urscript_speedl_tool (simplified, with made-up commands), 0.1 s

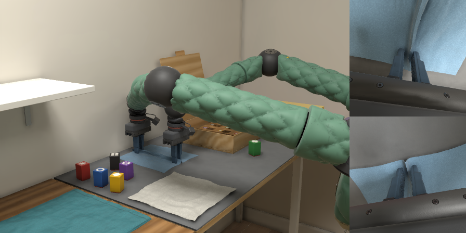R 0 550 1469, 0 100 0, -61 0 -79, 14. L -157 551 1589, 0 100 0, -60 0 -80, 15. Base. Camera 564, 0 25 97, 100 1 0

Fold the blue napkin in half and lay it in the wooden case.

right: speedl(in_tool([0.000, 0.000, 0.000, 0.00, 0.00, 0.00]), a=5)
right: rq_move(232)
left: speedl(in_tool([0.000, 0.000, 0.000, 0.00, 0.00, 0.00]), a=5)
left: rq_move(232)
set_base([0.000, 0.000, 0.00])
